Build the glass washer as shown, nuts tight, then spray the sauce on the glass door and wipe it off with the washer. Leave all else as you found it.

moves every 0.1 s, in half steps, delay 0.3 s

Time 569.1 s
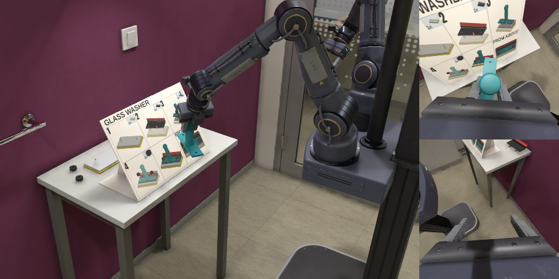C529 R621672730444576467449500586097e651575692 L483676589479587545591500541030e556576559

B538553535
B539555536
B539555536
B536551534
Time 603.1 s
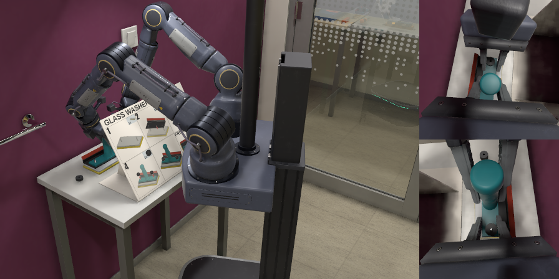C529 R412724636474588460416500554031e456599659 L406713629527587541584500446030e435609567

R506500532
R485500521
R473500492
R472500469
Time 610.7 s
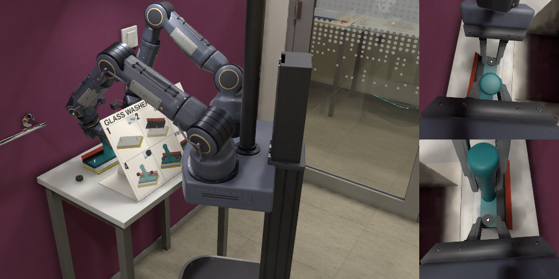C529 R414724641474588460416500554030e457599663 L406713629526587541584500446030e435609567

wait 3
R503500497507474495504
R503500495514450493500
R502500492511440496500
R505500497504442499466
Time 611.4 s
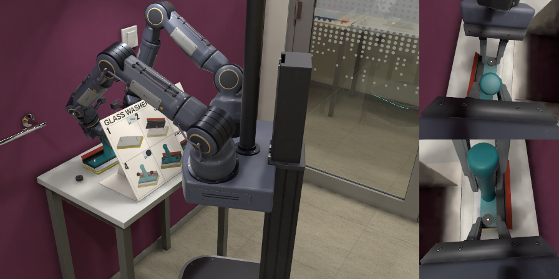C529 R414724641475588459415500553030e457599663 L406713629526587541584500446030e435609567

R504500501500464498500
R502498500500486500500
hold
hold
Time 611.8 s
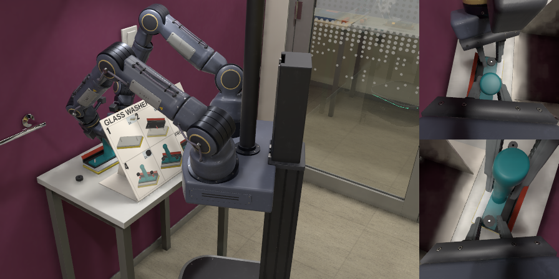C529 R415724640494591459401500514034e453601654 L406713629527587541584500446030e435609567

hold
R500498498500504500500
R500498498500526500500
R500498498500552500500
R498498500500562500500e515484507
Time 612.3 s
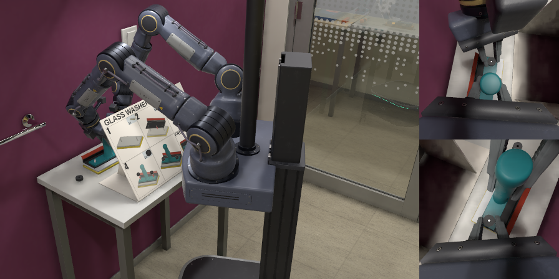C529 R415724640496591459401500511026e453601654 L406713629527587541584500446030e435609567

R498498500500564500500
R498498500500564500500
R498498500500562502500
R498498500500546502500
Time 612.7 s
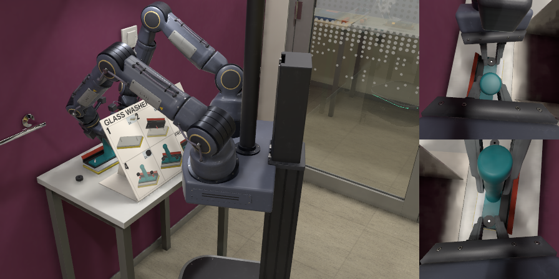C529 R415724640481591463411500546025e455599655 L406713629527587541584500446030e435610567

R498498500500530500500
R498498500500522500500
R496498501500522502500e509506533
R498498500500520502500
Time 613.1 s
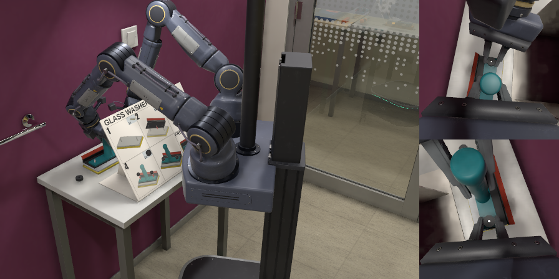C529 R414724640469591472433500574024e459597661 L406713629527587541584500446030e435610567

R500500498500520500500e491496474
R500498500500516502500
hold
R498498500502504502510
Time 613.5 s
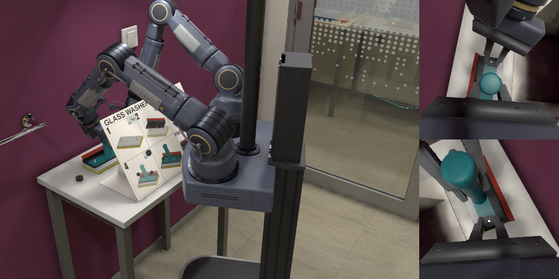C529 R414724641465591477446500584024e460598666 L406713629527587541584500446030e435610567

hold
hold
R498498500500500500500
hold
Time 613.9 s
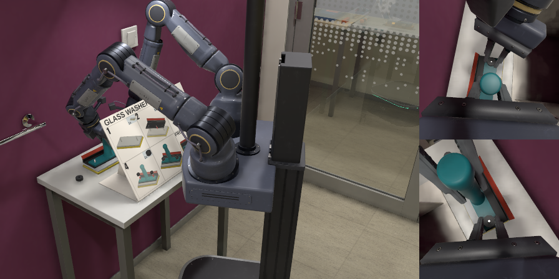C529 R415724640464591480451500587024e458596659 L406713629527587541584500446030e435610567

hold
hold
hold
hold
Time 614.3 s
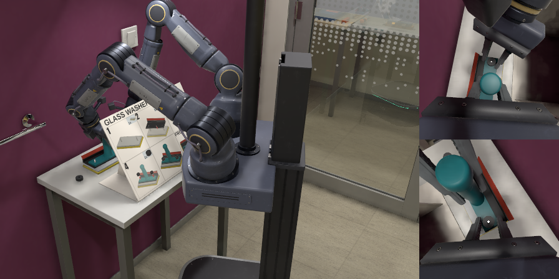C529 R414724641464591480451500587034e459596660 L406713629527587541584500446030e435610567

hold
R502500498
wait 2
R505500497500488500500e506508532
R502500498500478502500e504508529
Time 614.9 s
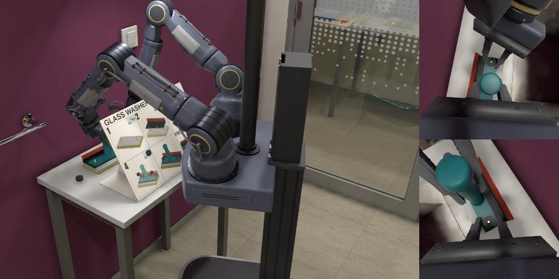C529 R414724640464591480451500587034e459596659 L406713629527587541584500446030e435610567

R502498500500474502500e497502495
R507500497500472500500
R507500497500472498500
R504500499500472498500
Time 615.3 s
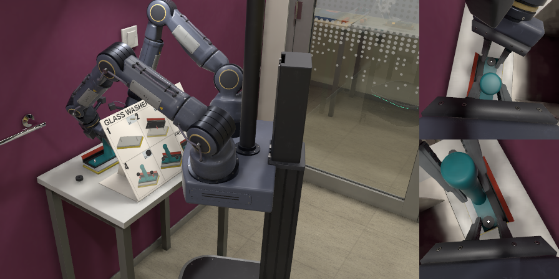C529 R414724641465591476442500582034e459597663 L406713629527587541584500446030e435610567

R502500498500458500500
R505500497500434500500
R504498499500416500500
R506498499500414500466
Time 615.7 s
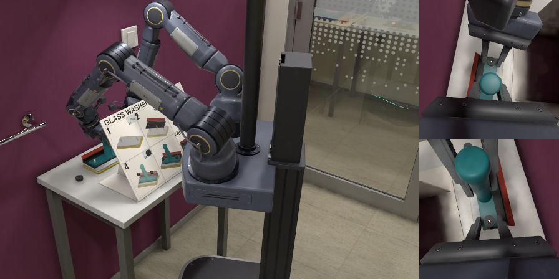C529 R415724640471591470429500570034e457597657 L406713629527587541584500446030e435610567

R506500501500436500500
R504500501500468500500
hold
hold
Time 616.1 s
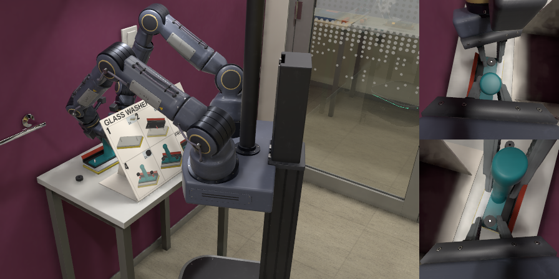C529 R415724640493591458401500516034e453600653 L406713629527587541584500446030e435610567

hold
hold
R502498498500518500500
R500498498500544500500
R500498498500562500500
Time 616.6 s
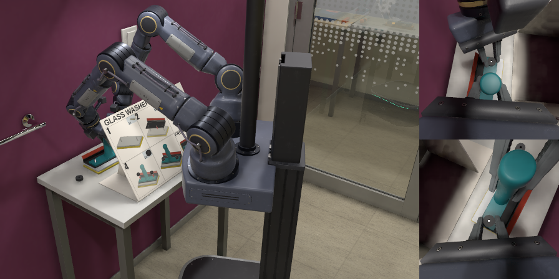C529 R415724640496591458400500508025e452602652 L406713629527587541584500445030e435610567

R500498500500568498500e515482505
R500498500500568500500
R498498500500570500500
R500498500500558500500
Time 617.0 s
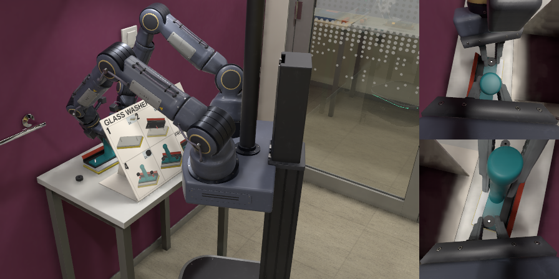C529 R415724640488591460404500528025e454600654 L406713629527587541584500445030e435610567

R500498500500544500500
R500498500500534500500e508500522
R500498500500530500500
R500498500500528500500
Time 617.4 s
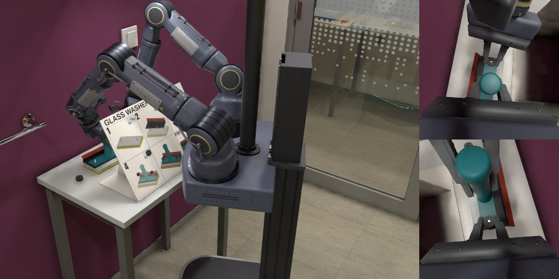C529 R415724640469591471431499572024e458597659 L406713629527587541584500445030e435610567

R500498500500520500500
R500498500500510500510
R500498500500504500509
hold
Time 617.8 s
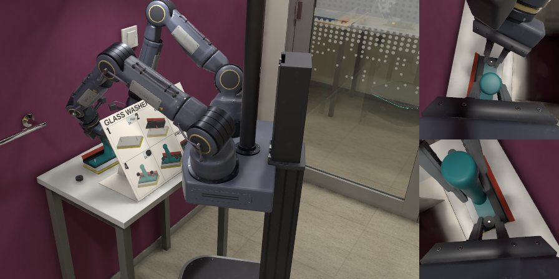C529 R415724640465591478446500584025e458596658 L406713629527587541583500445030e435610567

hold
hold
hold
hold
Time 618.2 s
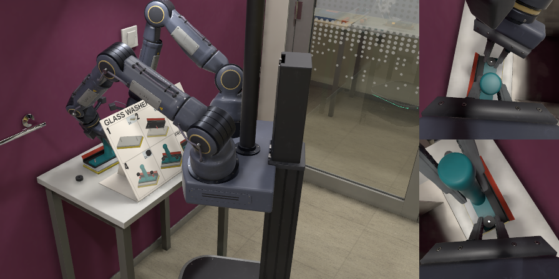C529 R415724640464591479450500587025e458596656 L406713629527587541583500445030e435610567

hold
R502496498497496505500 L502508498498498500522
R502494498492490510500 L503506497
R500490498486484516500 L500494492
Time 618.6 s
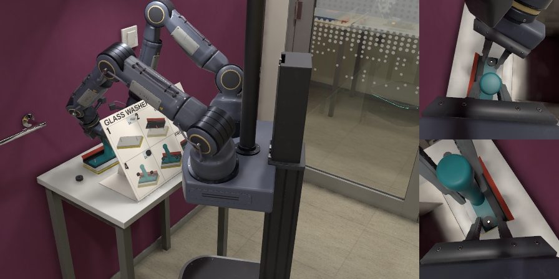C529 R415724641463591480451500587034e458596656 L406713629527587541583500445030e435610567

R500488498484478519503 L493478484
R503488497483476521500 L487454475500498500500
R503486497483476523500 L483444464502496500500
R503480497483476523500 L479462455506488499500
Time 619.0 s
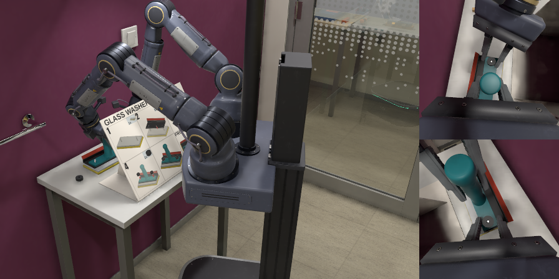C529 R414723640459587472445501584034e458596658 L406713629527587541584500445034e435609567

R503472497483476521508 L475486444511482498495
R504454499487480514500 L470510430515474497500
R504436501492486507509 L468524422519468498493
R499420496500490502500 L466534419519468496500
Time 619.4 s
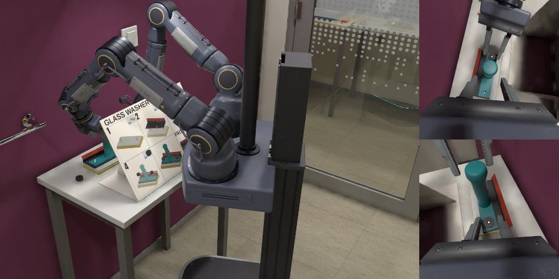C529 R415719640452574452430500571044e459599666 L402704621525586545587501450052e436603560

R492412488502490498506 L464536421520472494500
R486426481503490497500 L463540425520476492500
R484452478502492498500 L462540431518478494497
R491476486 L467536442514484493500
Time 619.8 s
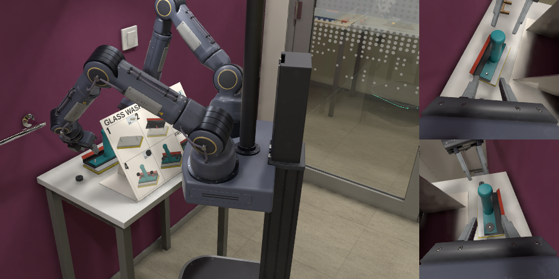C529 R414705640454569444423500563060e466593668 L394709605515578560596503471045e432605543

L476526458511488494500
L488514477
hold
hold
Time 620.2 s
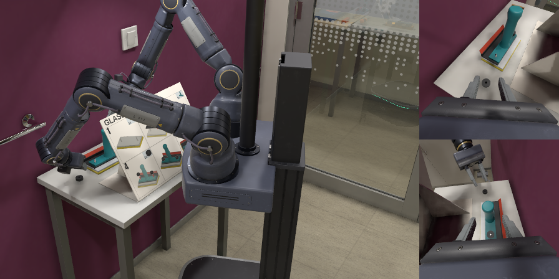C529 R412696636457571443420500560060e472585663 L386717591511570571599501485042e427615528

L502498500
hold
hold
hold
hold
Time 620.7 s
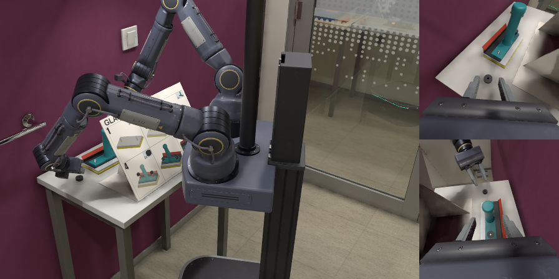C529 R412696636457571443420500560060e472585663 L385718589510569572599500487042e426618526

R500498500
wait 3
R496512491 L502508509
R490528481 L503516517500500500497
R483546474500502498500 L503528525
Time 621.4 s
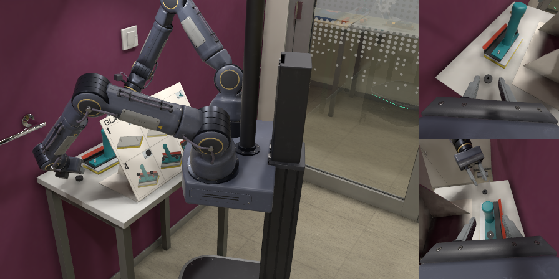C529 R411696636457571443420500560060e472585663 L385718589510569572599500487042e426618526

R480554469500502498494 L502532527
R478550467 L504534521502500498500
R480542469500500500490e458538487 L503530513
R487530477e470528488 L503524505
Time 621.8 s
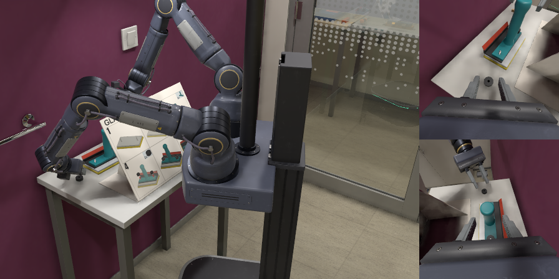C529 R408703632458571444420500560060e467589663 L385723593510569572599500486040e425621528

R491518484e481520492 L503516503
R497508493e491510496
hold
hold
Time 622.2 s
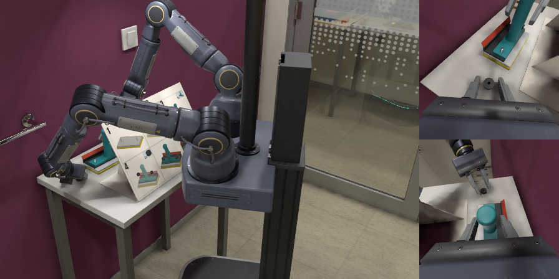C529 R404711627458571444420501560050e458597661 L386729596511568573599499486039e423627529

R502498498500500502460 L500500498500500500460
R502498498500500502460
R502498500500500500460
L504498501
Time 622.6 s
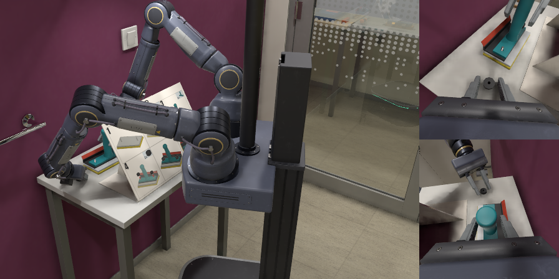C529 R404712626458571444420501560050e458598660 L386730596510568573599500486039e422628529

R500500500500500500460
R502500500500500500468 L502498500
hold
R502504498
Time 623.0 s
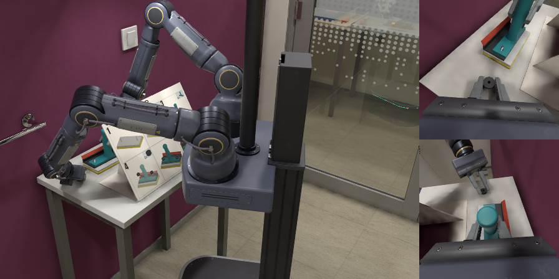C529 R404712626458571444420501560031e458598660 L386730596510568573599499486025e422628529

R502508498
hold
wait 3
L502482500
L502466500
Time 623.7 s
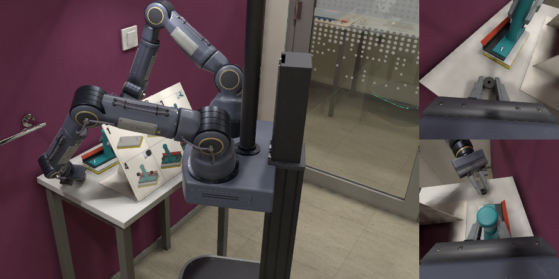C529 R404712626457571443420500560030e457598660 L386730596510568573599500486025e422628529

L503450503
L507442508
L516446522500502502500
L525462538500504502500
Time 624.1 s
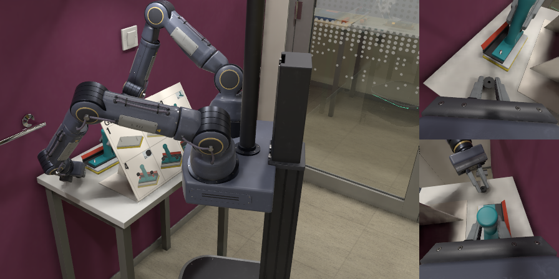C529 R404712626457571443420500560030e457598661 L386725596510568573599500487025e423625529

L534480552500504500500
L539494557500506500500
L530504543
L514510521
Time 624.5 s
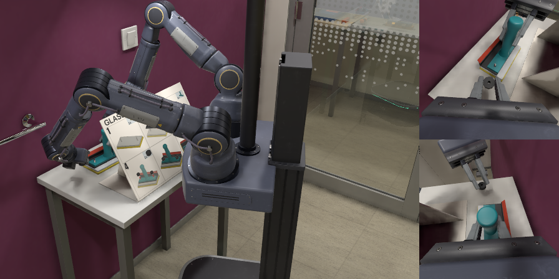C529 R404712626457571443420500560030e457598661 L389716600510568572599501485025e426616531

L505508505
hold
hold
hold
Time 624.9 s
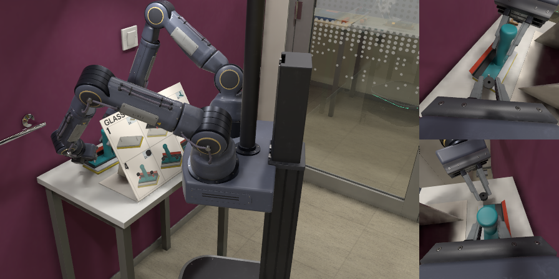C529 R404712626457571443420500560030e457598661 L394717609512568572598500483025e426616535

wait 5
L503500507
L503502515
L505502526
L506504530
L507506526500498500500
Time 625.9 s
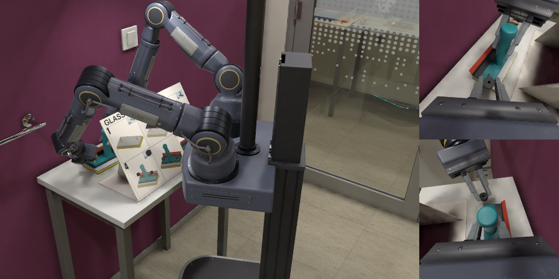C529 R404712626457570443420500560030e457598661 L394717609512568572598500483025e426616535

L504508519
L502506509
L501506504
hold
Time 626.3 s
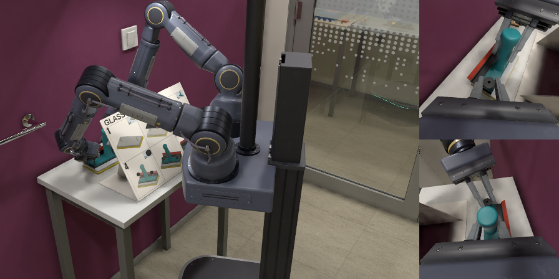C529 R404712626457570443420500560030e457598661 L395718615512568572598500483025e425618539

L500504500
hold
L501502496
hold
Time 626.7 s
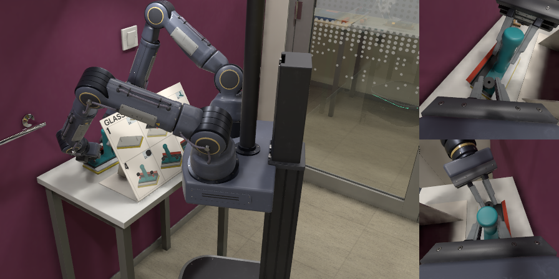C529 R404712626457570443420500560030e457598661 L395720617512568572599500484025e425619540

L503502497
L504500499
L504500501
L502500500
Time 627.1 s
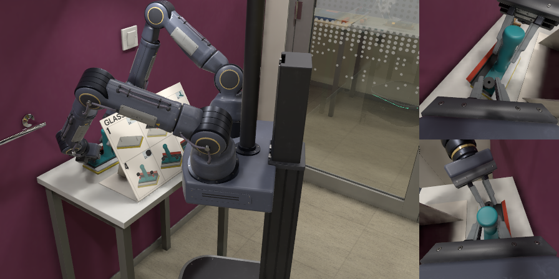C529 R404712626457570443420500560030e457598661 L395720616512568572599500483025e425620540

L500502500
L500502500
L502504500
L502504500
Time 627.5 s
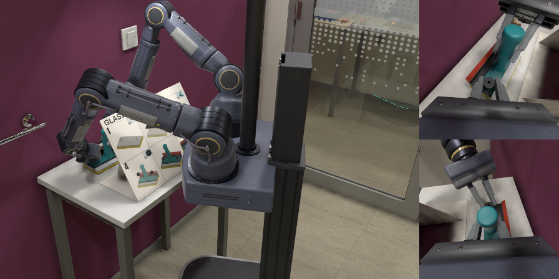C529 R404712626457570443420500560030e457598661 L396721616512568572599500484025e425620540

L500504498
hold
hold
L502502498500510500500
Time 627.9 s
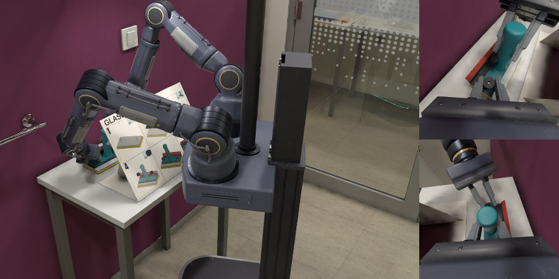C529 R404712626457570443420500560030e457598661 L395722616512568572599500484025e424621540

L502502498500520500500
L502502498498524500500
L502502498498522500510
L502502498500514500505
hold
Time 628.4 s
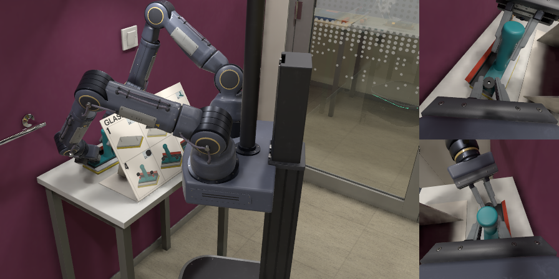C529 R404712626457570443420500560030e457598661 L396722616517568571597500477025e424622541

hold
L500500500498500502500
L502502500491500502500
L502506500487500505500
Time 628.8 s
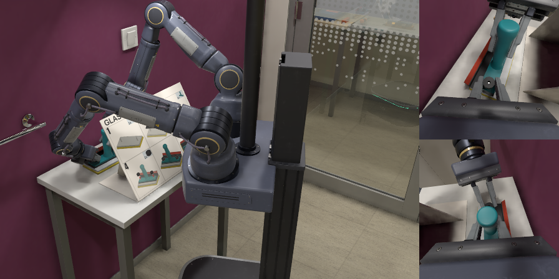C529 R404712626457570443420500560030e457598661 L396722616525568569594500466026e423624544

L509504498
L515502499
L519500514
L520500531
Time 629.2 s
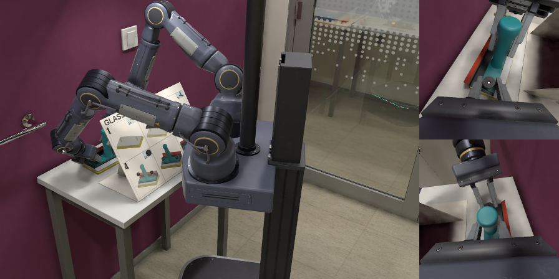C529 R404712626457570443420500560030e457598661 L396723616523572565594500466030e424622546

L505500534
L488500520
L476500489
L477498464
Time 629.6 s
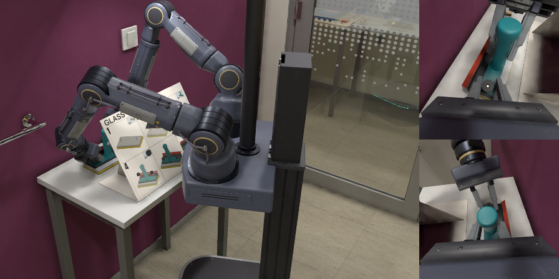C529 R404712626458570443420500560030e457598661 L398723619522573565594501467031e425621548

L476498450
L480498451
L500498463
L520498482
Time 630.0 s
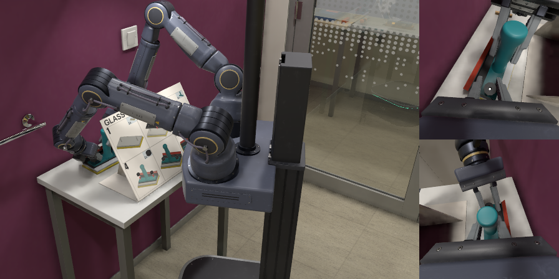C529 R403712626457570444421500561030e457598661 L396723620524573564594499466031e424623549

L529498510
L526498534
L526498550
L524498550
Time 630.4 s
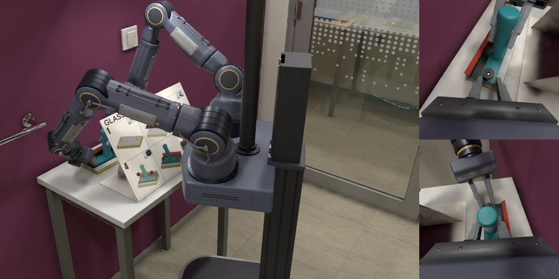C529 R403712626457570443421500561030e457598661 L395723611523573564594500467030e424622544

L505498536
L486498519
L476500489
L477500464
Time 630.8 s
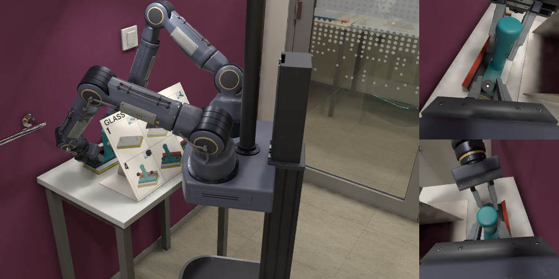C529 R404712626458570443420500560030e457598661 L398723619522573564594500467031e425621548

L476500450
L480498451
L500498463
L519498479
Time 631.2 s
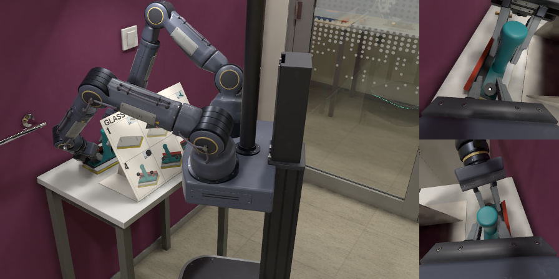C529 R403712626457570443421500561030e457598661 L395723619524573564594499466031e424623549

L529498510
L526498534
L526498550
L524498550
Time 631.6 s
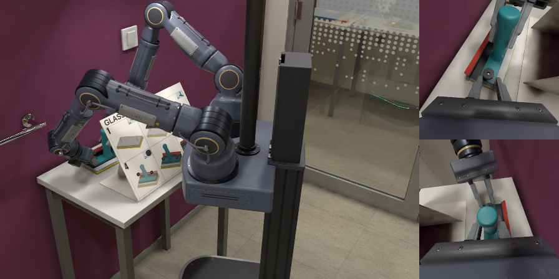C529 R403712626457570443421500561030e457598661 L394723611523573564594500467030e424622544

L505498536
L484498519
L474500488
L479500465
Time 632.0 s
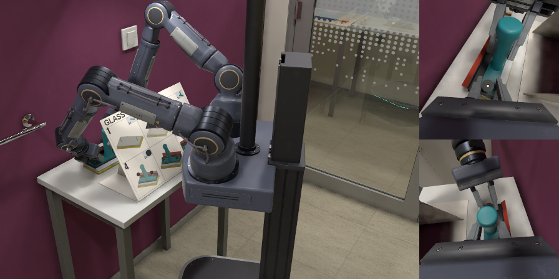C529 R404712626458570443420500560030e457598661 L398723619522573564594500467030e425621548

L478500448
L480498449
L500498463
L520498482
